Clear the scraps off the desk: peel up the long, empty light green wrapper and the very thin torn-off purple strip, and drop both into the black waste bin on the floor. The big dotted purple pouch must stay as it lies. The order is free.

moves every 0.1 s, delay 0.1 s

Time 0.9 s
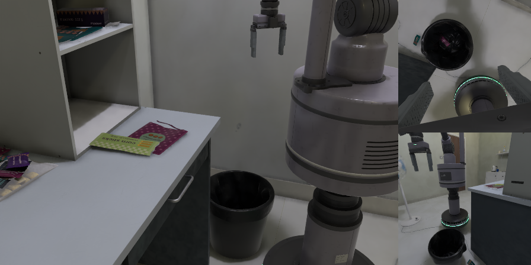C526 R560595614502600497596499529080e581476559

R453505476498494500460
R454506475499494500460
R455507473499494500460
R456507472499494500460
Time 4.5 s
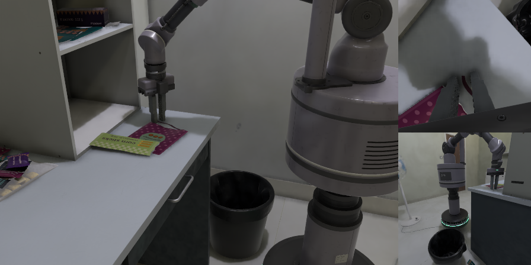C526 R465630544500600500579500562019e525512526

R500502500500500500480
hold
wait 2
R501502500
hold
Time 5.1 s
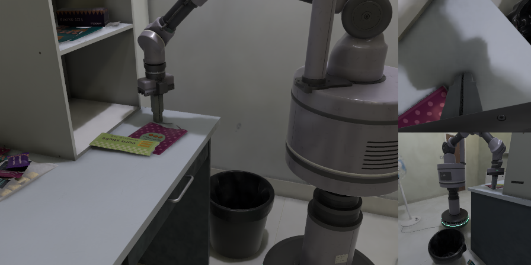C526 R465630544500600500579500562001e525512526

R501499500
R501492500
R500482501
R501474501
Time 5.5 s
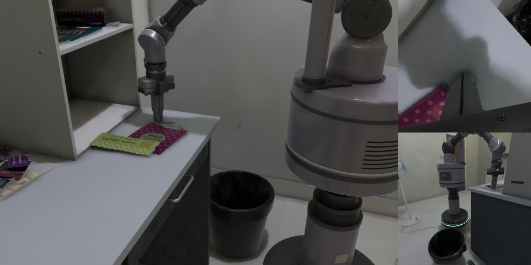C526 R465629544500600500579500562001e525511525

R503467502
R505460503
R506460504
R507464506
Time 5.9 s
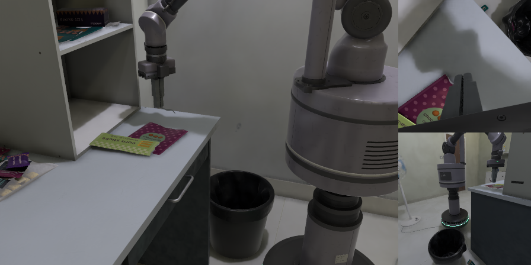C526 R467612545499600500579501562001e531497525

R506472506
R505480504
R502488502
hold
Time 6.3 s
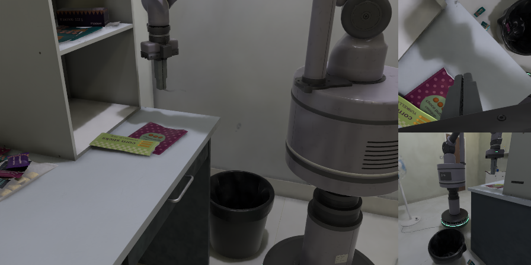C526 R469601547499600500579500562001e534491525

R500499500
hold
hold
hold
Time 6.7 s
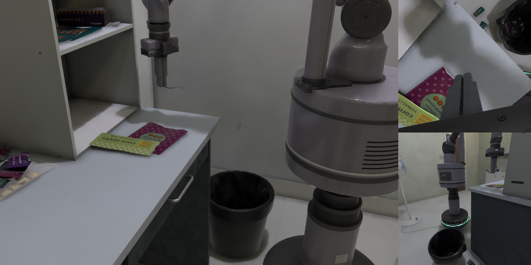C526 R469600547500600500579500562001e534491525

hold
R505500508
R511500518
R517500529
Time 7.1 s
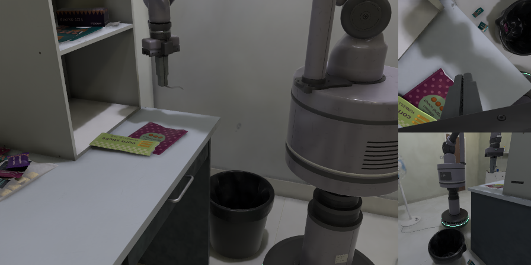C526 R472600551500600500579500562001e536491527

R522501537501500500500
R525502543
R527504545502500500500
R528508545
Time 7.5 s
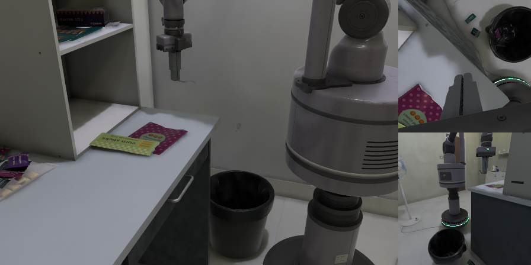C526 R481601567499600501579500562001e539489534

R529512544502500500500
R528518542502500501500
R528524539502500501500
R528530535503500500500
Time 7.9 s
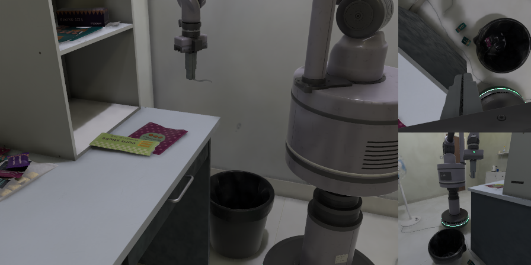C526 R494608586498600503578500562001e545490544

R527535531503500500500
R524539527503500501500
R523542524
R521545519502500501500
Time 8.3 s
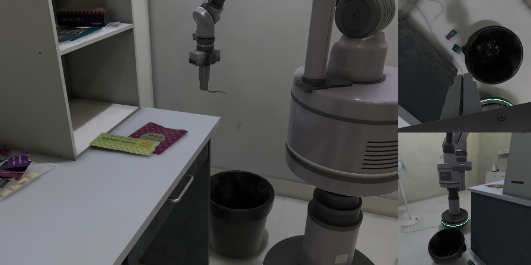C526 R506626600497600505578499562001e548501557

R519548515503500501500
R519549512503500501500
R518550511
R518550511503500501500
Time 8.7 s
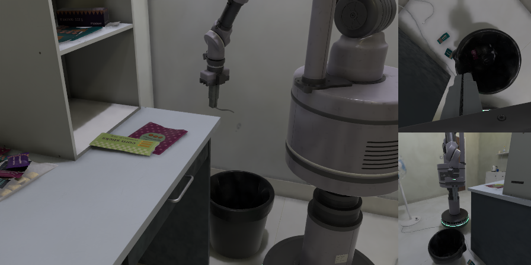C526 R515648606496600508578499562001e549516565

R518550511503500501500
R517549511
R517550511502500501500
R518550511
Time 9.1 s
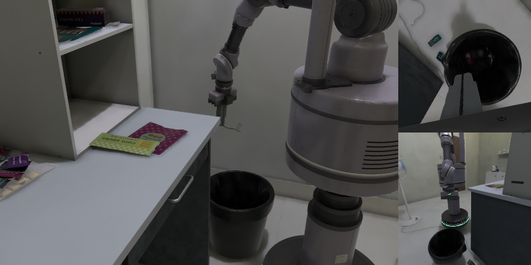C526 R523670611495599510578498562001e552535570

R518550511502500501500
R518550512503500501500
R517550511
R516547510
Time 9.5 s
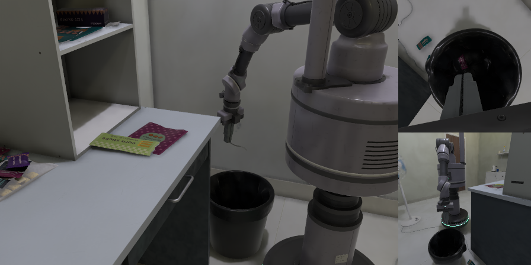C526 R531692616494599511578497562001e559558572

R515542509
R511532507501500501500
R507521505501500501540
R503511502501500500540
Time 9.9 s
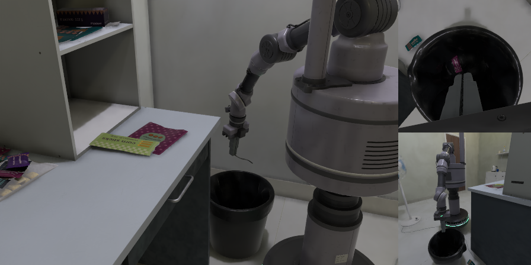C526 R537706620494599511579498562001e566578567

R501504501501500500540
R500501501501500500540
R499500500501500500529
hold
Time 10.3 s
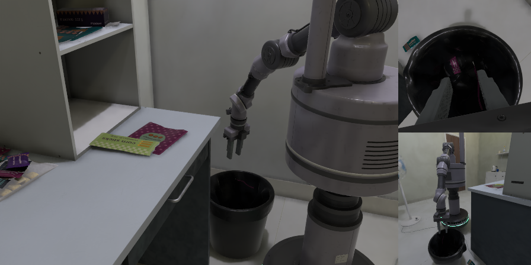C526 R537707620494599513578497562041e567579566

hold
hold
hold
hold
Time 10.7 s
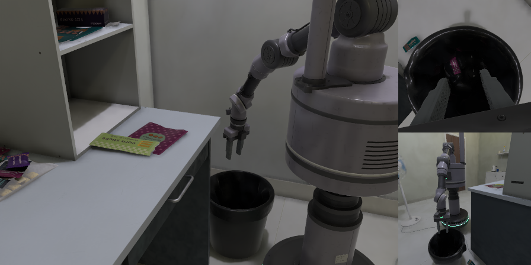C526 R537707620494599513578497562049e567579566

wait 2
R497492497498500499500
R493483494497500498500
R489473491496499498500
R486463488495499497500
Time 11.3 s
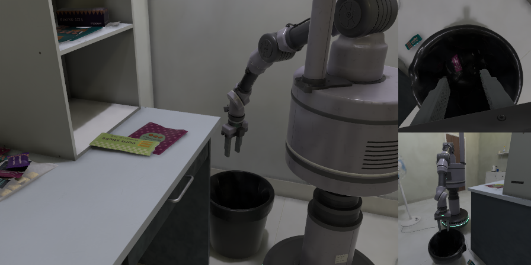C526 R534700617496599509578498562049e562569569

R483457487495498497500
R481454486496497497496
R481453485496498497500
R481453485497498498500
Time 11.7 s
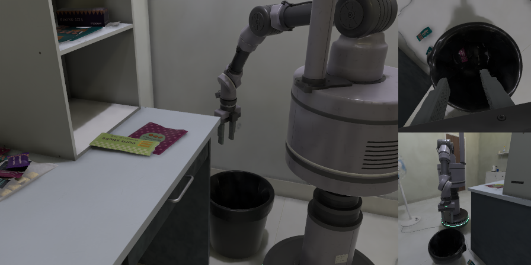C526 R526680612499600504576498565049e554547570

R481453486498498498500
R481453486498498498500
R481453486
R480453486499499500500
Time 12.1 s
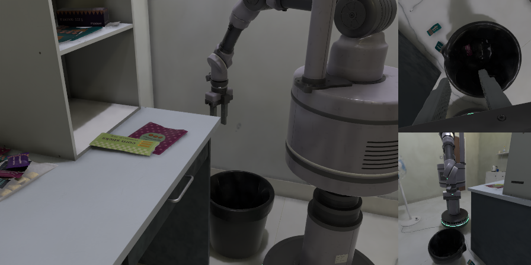C526 R517659605501600503574497567045e548528566

R479453485500498500500
R479454485500498500500
R478456482500498500500
R476458479500497500500
